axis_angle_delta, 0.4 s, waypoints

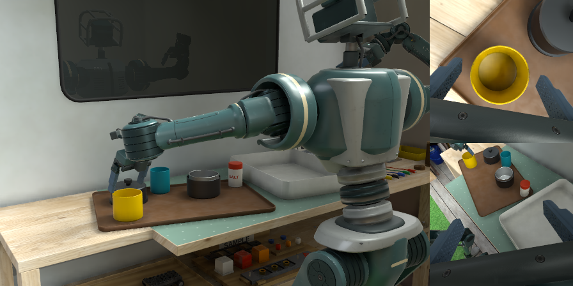R 302 -293 1272, 47 68 -57, 85 -53 7, 110. L 517 416 934, 39 13 -91, 31 -95 0, 104. Base. Camera -766 927 1338, 82 -53 -20, -55 -84 0

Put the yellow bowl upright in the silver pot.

left position: 0.1 -0.1 -2.0; rotation: -0.11 -0.13 -0.99 0.2
base: 0.0 0.0 0.0
